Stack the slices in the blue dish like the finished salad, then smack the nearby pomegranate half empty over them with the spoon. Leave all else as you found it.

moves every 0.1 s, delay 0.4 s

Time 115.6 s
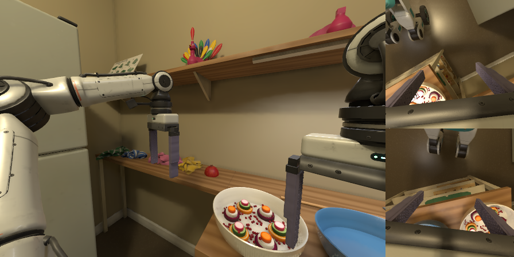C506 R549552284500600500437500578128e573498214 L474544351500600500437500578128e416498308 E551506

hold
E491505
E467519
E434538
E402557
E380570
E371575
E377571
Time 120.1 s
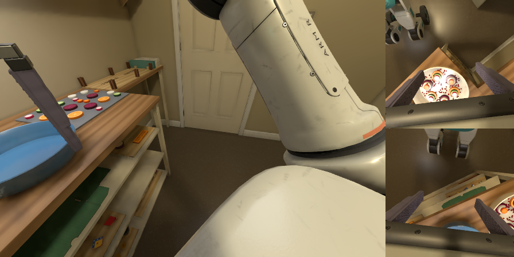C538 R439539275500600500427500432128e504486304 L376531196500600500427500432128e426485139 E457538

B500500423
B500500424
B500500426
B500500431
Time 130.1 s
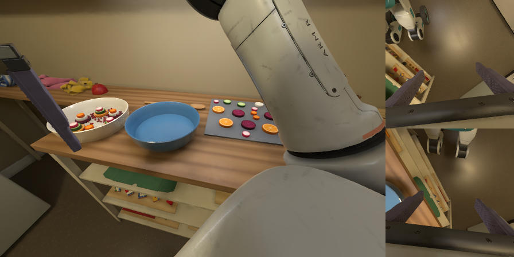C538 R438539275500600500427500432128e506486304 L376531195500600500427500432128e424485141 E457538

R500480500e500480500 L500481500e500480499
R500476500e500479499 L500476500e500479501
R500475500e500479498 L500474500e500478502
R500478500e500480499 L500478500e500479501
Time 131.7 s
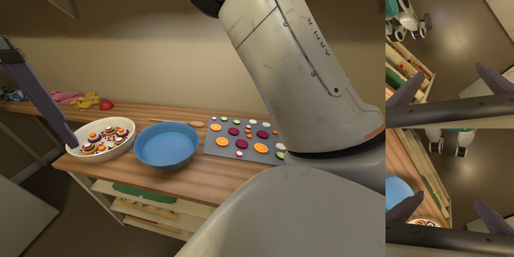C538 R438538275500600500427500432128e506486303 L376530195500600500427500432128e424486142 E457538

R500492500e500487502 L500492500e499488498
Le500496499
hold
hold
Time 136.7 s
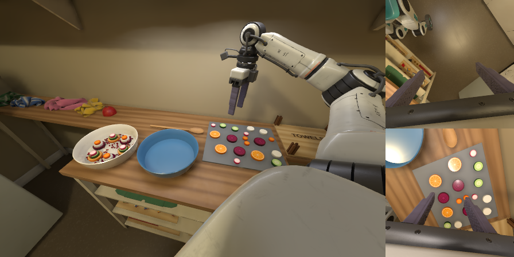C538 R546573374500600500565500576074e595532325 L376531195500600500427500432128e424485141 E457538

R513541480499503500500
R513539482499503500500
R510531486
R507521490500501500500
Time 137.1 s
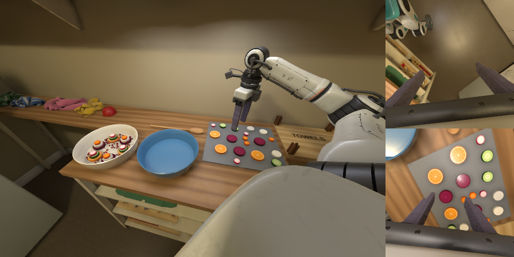C538 R551590366500600501568500573074e602544319 L376531195500600500427500432128e424485141 E457538

R503510494
hold
hold
hold
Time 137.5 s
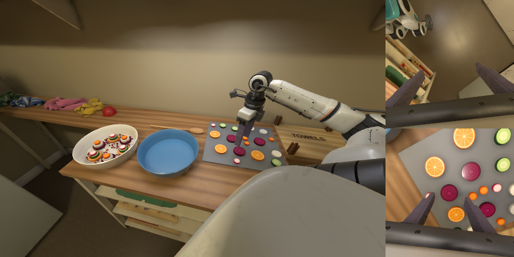C538 R556605359500600500571500571074e609552309 L376531195500600500427500432128e424485141 E457538

R500510501
R500521501
R501529501
R500530501
R500524501
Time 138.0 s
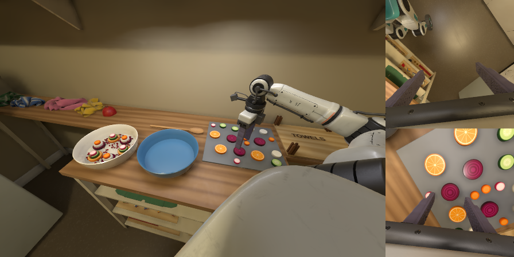C538 R556606358500600500571500570074e610553307 L376531195500600500427500432128e424485141 E457538

R500515500
R500507500
hold
hold
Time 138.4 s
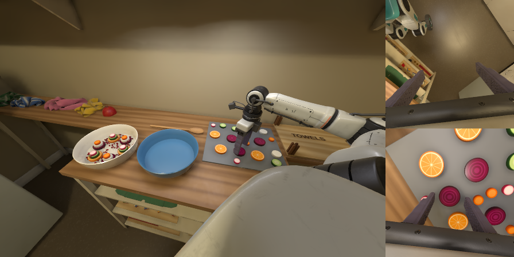C538 R556618359500600500571500570074e611553307 L376531195500600500427500432128e424485141 E457538

R500500500500500500497
R500500500500500500496
hold
hold
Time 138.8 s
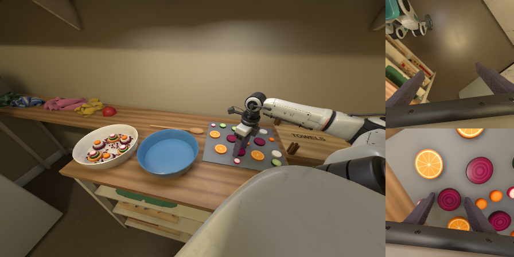C538 R557622359500600500571500570074e611552307 L376531195500600500427500432128e424485141 E457538

R500500500500500500497
hold
R500500500500500500497
hold
R500500500500500500497
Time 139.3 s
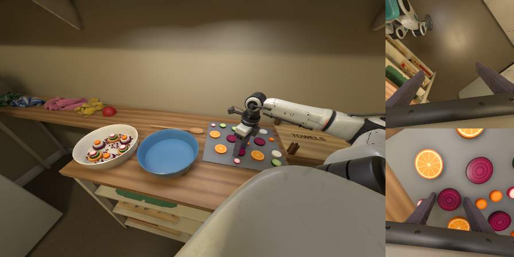C538 R557622359500600500571500570067e611552307 L376531195500600500427500432128e424485141 E457538

hold
R500500500500500500497
hold
R500500500500500500497
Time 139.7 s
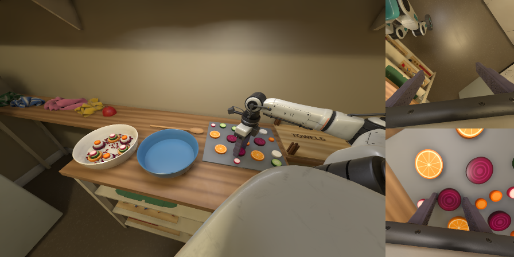C538 R557622359500600500571500570061e611552307 L376531195500600500427500432128e424485141 E457538

hold
R500499500
R499493500500500500497
R496484500
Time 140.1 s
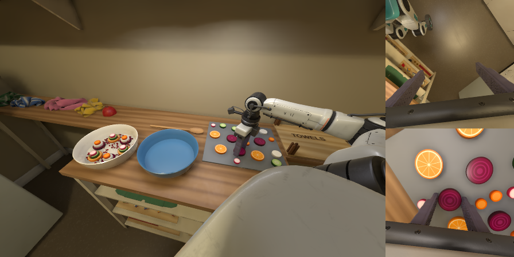C538 R557622359500600500571500570057e611552307 L376531195500600500427500432128e424485141 E457538

R485476500
R473471500500499500497
R463471500
R457474499
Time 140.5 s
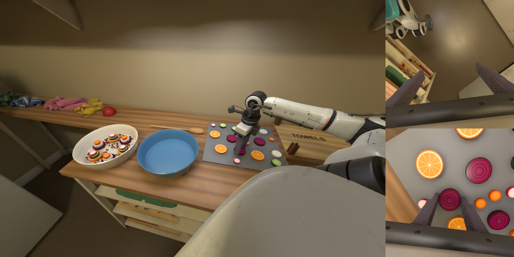C538 R556620359500600500571500570054e611552307 L376531195500600500427500432128e424485141 E457538

R453483499500500500497
R450492500
R449498500
R448500499e459472527
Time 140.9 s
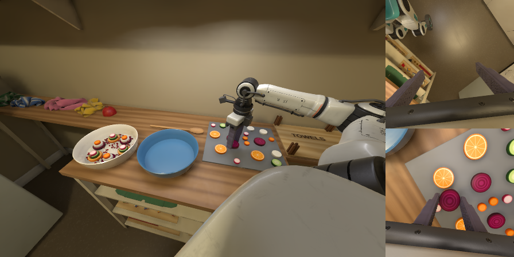C538 R543608359500600500571500571051e606547314 L376531195500600500427500432128e424485141 E457538

R447501499500500501497e457475524
R447500500500500501496e454481521
R448501499500500501508e454484517
R448500500
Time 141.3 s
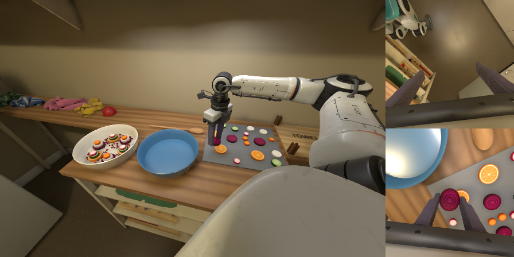C538 R521605359501600500571500571049e592536328 L376531195500600500427500432128e424485141 E457538

R448500500500499501508
R447501500
R447501500
R448500500501500500508
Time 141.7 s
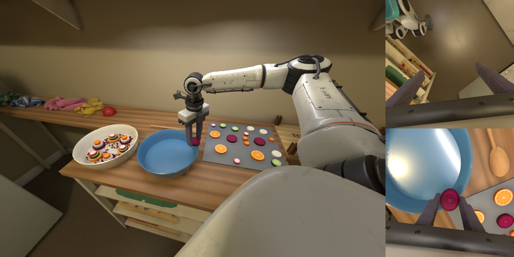C538 R497605358501600500571500571046e571526338 L376531195500600500427500432128e424485141 E457538

R447500499
R449500499
R460500500
R473500501
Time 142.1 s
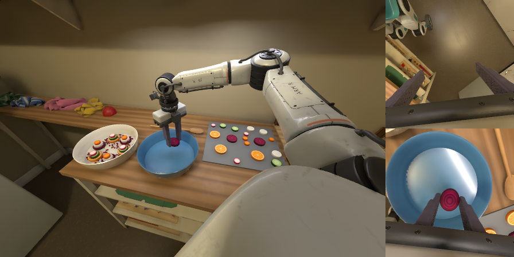C538 R474605358501600499570500571046e548523342 L376531195500600500427500432128e424485141 E457538

R486500500
R496500500
R500500501500500501500
R500500500 L500500499
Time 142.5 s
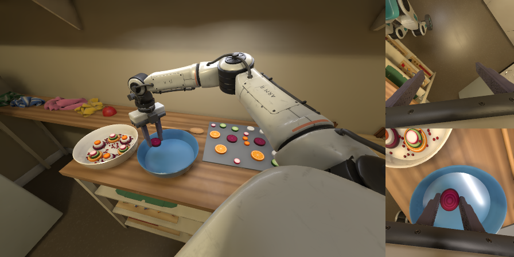C538 R454605358501600500570499571046e527525339 L377532195500600500427500432128e424485141 E457538

hold
hold
R501500501 L500500501
hold
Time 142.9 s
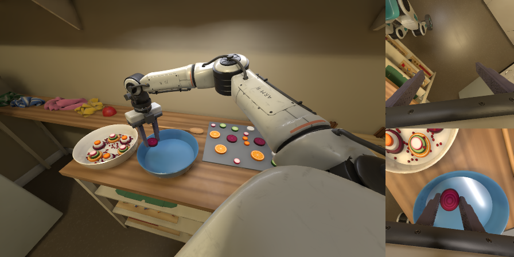C538 R452605358500600500570500571046e523525339 L376531195500600500427500432128e424485141 E457538

hold
hold
hold
R501511500
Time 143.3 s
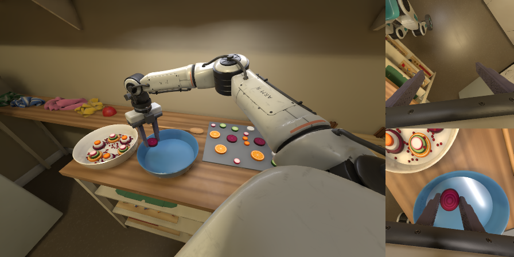C538 R452606358500600500570500571046e523526339 L376531195500600500427500432128e424485141 E457538

R501523500
R501531500
R501533500e496510500
R501526499e496507500
R500515500501500500515e498506500
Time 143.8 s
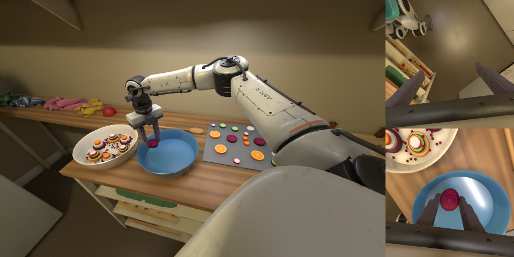C538 R452609358500600500570500571046e523526339 L376531195500600500427500432128e424485141 E457538

R500507500e499506501
Re500504501
hold
hold
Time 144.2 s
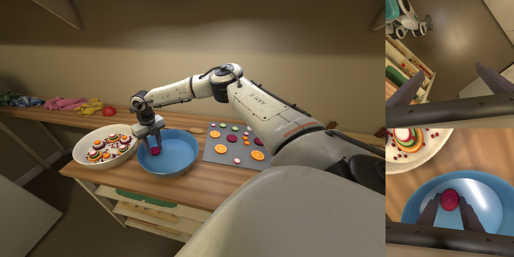C538 R452621358500600500570500571046e522531339 L376531195500600500427500432128e424485141 E457538

hold
R500499500
R500493500
R500484500
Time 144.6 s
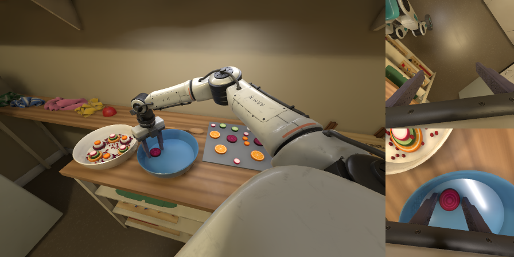C538 R452622358500600500570500571061e522533339 L376532195500600500427500432128e424485141 E457538

R500470500
R503462500500500500503
R515467501
R528478502499500500504
R540490503e539490505
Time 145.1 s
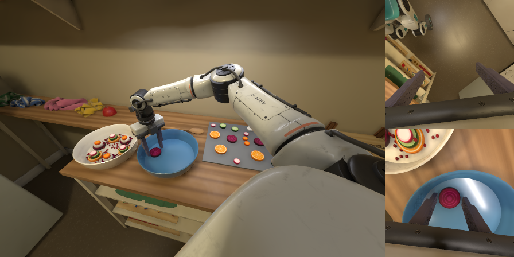C538 R452617358500600500570500571061e522531339 L376532195500600500427500432128e424485141 E457538

R548498503
R552501502
R551501502500500499504 L500500499
R551501503500501499500
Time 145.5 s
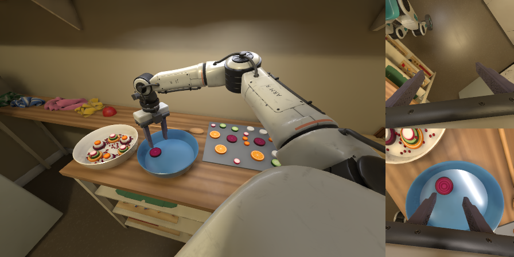C538 R461605359500600500570500571065e531524340 L376532195500600500427500432128e424485141 E457538

R551500503
R552500503 L500500501
R552501503500500499503
R551501503
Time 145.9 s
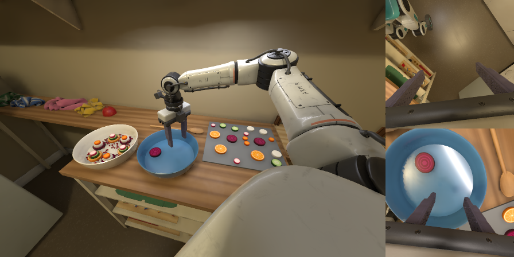C538 R484605360500600501570500571069e553523341 L376531195500600500427500432128e424485141 E457538

R551501503
R551500503499501499500
R549500503
R539501503
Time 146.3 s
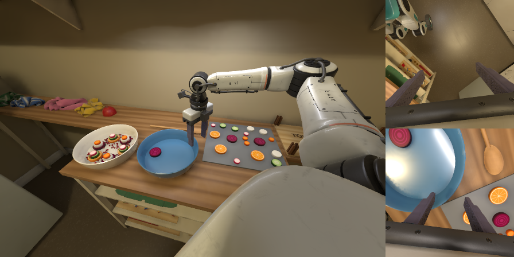C538 R507605361500600501571500571072e575528337 L376531195500600500427500432128e424485141 E457538

R527501502500500499503
R513500501 L500500499
R504500500 L500500500
hold
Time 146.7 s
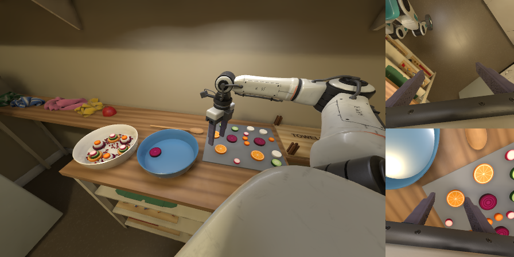C538 R529605362500600500571500570072e593536327 L376531195500600500427500432128e424485141 E457538

hold
hold
hold
R500511500
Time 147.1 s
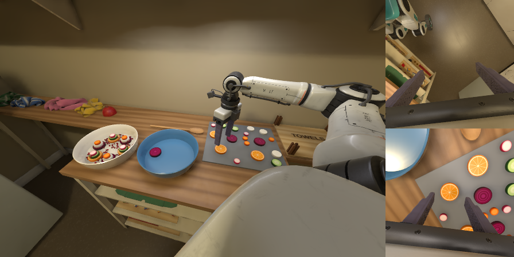C538 R534605362500600500571500570075e598540323 L376531195500600500427500432128e424485141 E457538

R500523500
R500531500500501501500
R499532500
R500526501
R500517500
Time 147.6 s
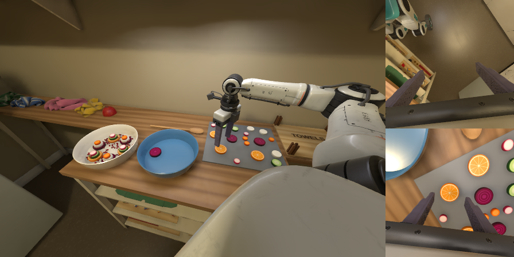C538 R534609362501600500571499570075e598540324 L376531195500600500427500432128e424485141 E457538

R500508500
hold
hold
R500500500500500500497
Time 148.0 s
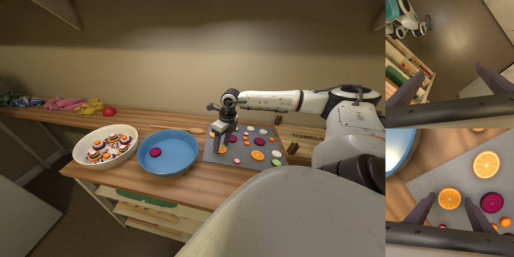C538 R534621362500600500572500569075e597540324 L376531195500600500427500432128e424485141 E457538

R500500500500500500496
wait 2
R500500500500500500497
hold
R500500500500500500497
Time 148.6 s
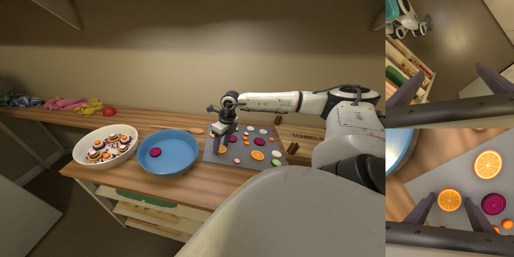C538 R534622362500600500572500569075e597540324 L376531195500600500427500432128e424485141 E457538

hold
R500500500500500500497
hold
R500500500500500500497
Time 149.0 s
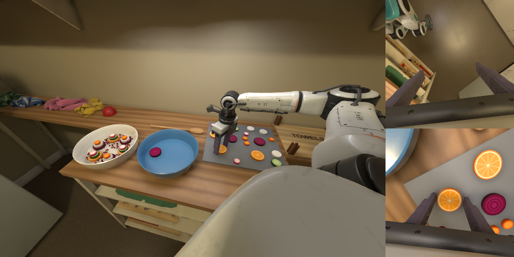C538 R534622362500600500572500569065e597540324 L376531195500600500427500432128e424485141 E457538

hold
R500500500500500500497
hold
R500498500
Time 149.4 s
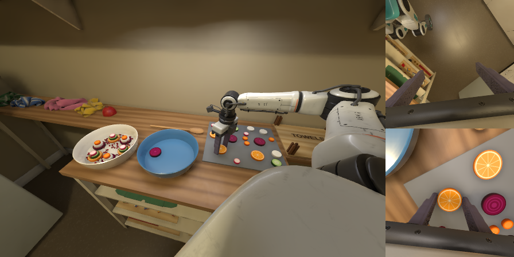C538 R534622362500600500572500569060e597540324 L376531195500600500427500432128e424485141 E457538

R499492500
R497485499500501500500
R488475496500504500500
R478468493500508500500
R468469491500511500500 L499500499
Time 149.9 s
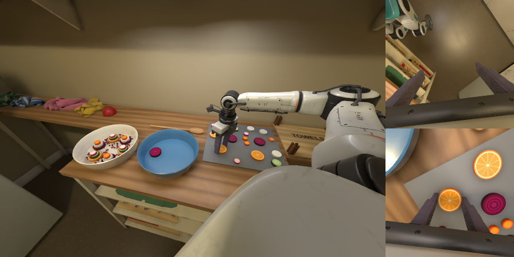C538 R534622362500600500572500569057e597540324 L376531195500600500427500432128e424485141 E457538

R461475489499513500500 L499500500
R456485487499515500500
R453495486500516500500e462482520
R451500486500517500500e460481518
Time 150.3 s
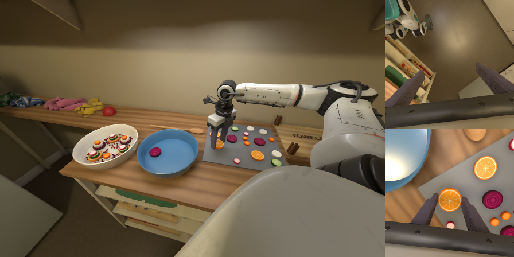C538 R527610360499600501578500563057e595539326 L376531195500600500427500432128e424485141 E457538

R450500486500517500500
R450501486500517500500
R450501486500518501500
R450500485500518501500
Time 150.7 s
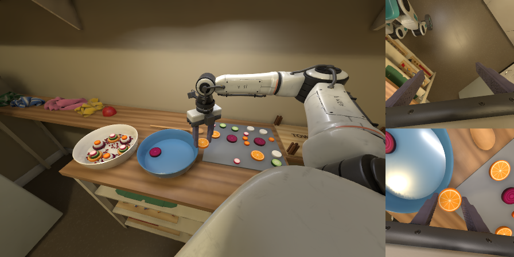C538 R507605354500600500590500543057e581531334 L376531195500600500427500432128e424485141 E457538

R451500485500517501500
R450501486500517501500e452494501
R453501486500516501500e453495498
R462500489500513501500e463496496
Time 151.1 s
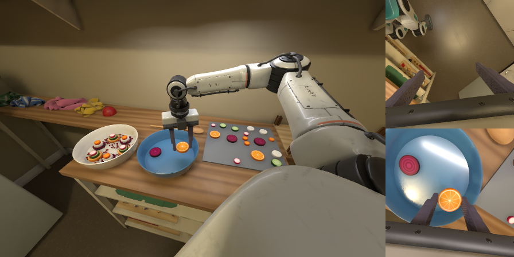C538 R485605348501600500598499517057e561525341 L376531195500600500427500432128e424485141 E457538

R474500492500509501500
R487500496500505500500
hold
R500500501500500501500
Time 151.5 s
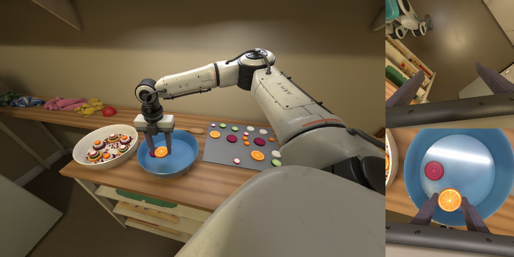C538 R463605342500600500600500493057e539523341 L376532195500600500427500432128e424485141 E457538

hold
R500502500 L500500499
R500511500
R500522500
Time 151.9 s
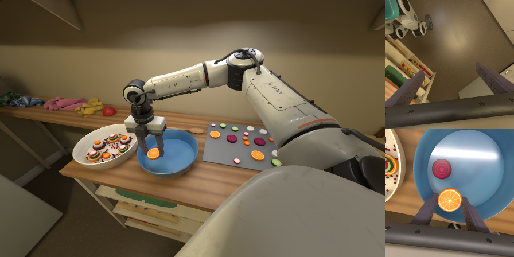C538 R458605340500600500599499486057e531523340 L376531195500600500427500432128e424485141 E457538

R501531500501499500500 L500500501
R501534501
R501527500
R500516500500500500506
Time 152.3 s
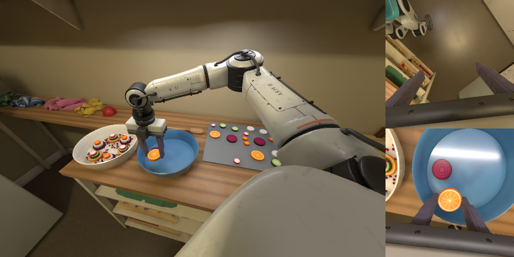C538 R458609341500600500599500486057e532524340 L376531195500600500427500432128e424485141 E457538

R500507500
hold
hold
R500499500
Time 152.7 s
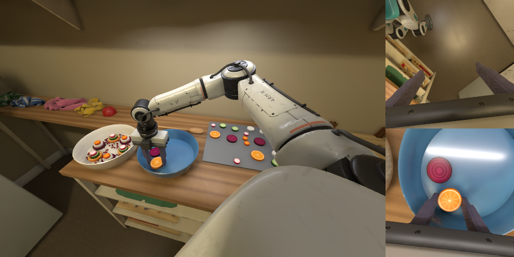C538 R459621341500600501599500487057e530530341 L376531195500600500427500432128e424485141 E457538

R500492500
R500484500
R500471500
R503462501
R513467505
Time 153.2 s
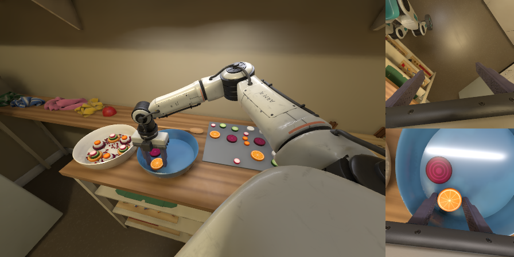C538 R459622341500600501599500487063e530530341 L376531195500600500427500432128e424485141 E457538

R525478511500500500503
R536489516e537495502
R544497520e542499501
R546501521e545503499
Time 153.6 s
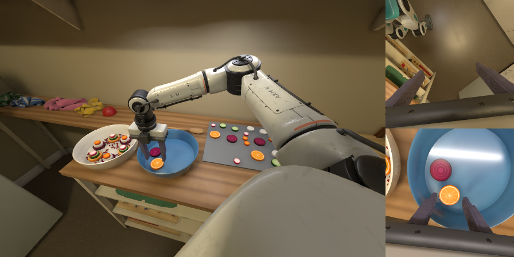C538 R459610341500600501599500487063e532525341 L376531195500600500427500432128e424485141 E457538

R546501520
R546501521500499499500
R546501521 L501500499
R547501521 L500500500
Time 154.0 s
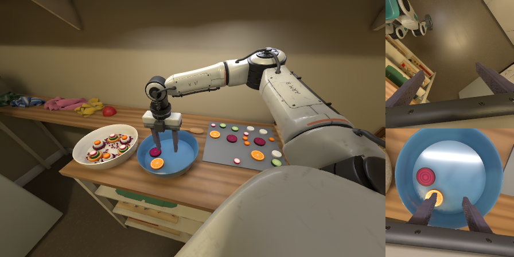C538 R474604347499600501599501487067e548523342 L376531195500600500427500432128e424485141 E457538

R547501521500500500503
R546501521
R546501520500500499504
R546500521
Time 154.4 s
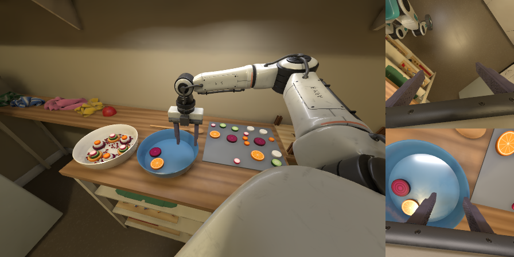C538 R494605357499600501599501488066e567527339 L376531195500600500427500432128e424485141 E457538

R546500521
R547501521
R546501521
R546501520500499499500
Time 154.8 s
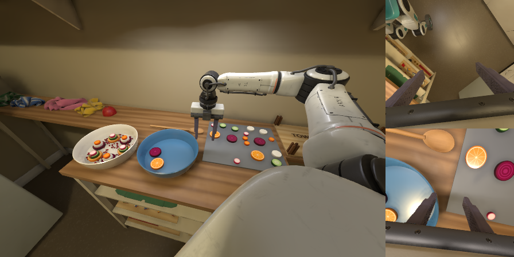C538 R515605366499600500599501488070e584532333 L376531195500600500427500432128e424485141 E457538

R544500520
R535500516
R525501511
R513500506 L500500500
